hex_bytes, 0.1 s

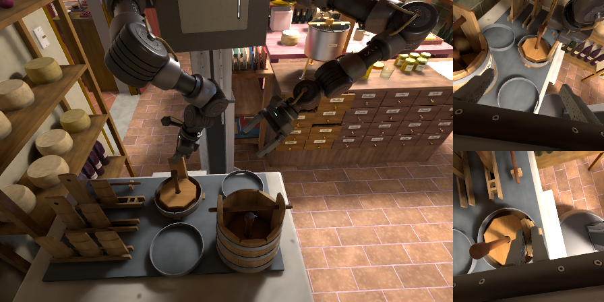R -189 625 600, -48 88 -2, -4 0 100, 11. L 78 519 576, -73 64 -23, -30 0 96, 110. Base. Camera 774, -1 70 71, 100 1 0

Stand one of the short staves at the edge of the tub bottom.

8007FF8007F47FB7F9FFF800800800800800800000800800800
